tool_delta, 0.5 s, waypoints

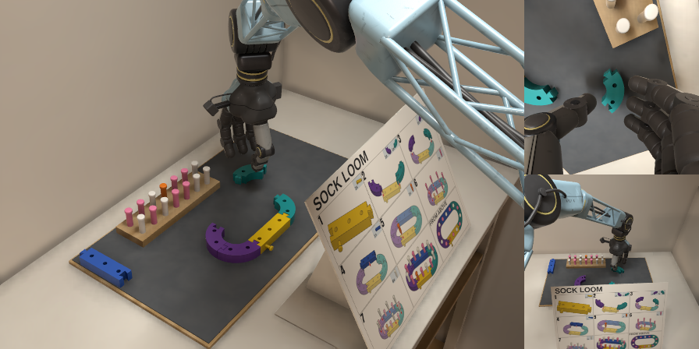R -9 745 1094, -1 100 3, -48 -3 88, 40, tips 0 -33 176, 30 30 178, 0 31 178, -30 30 178. Base. Camera 823, 1 59 81, 100 -2 0

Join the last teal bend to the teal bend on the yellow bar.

R493506509499500506500t500500500i500500500m500500500r500500500 B500500500
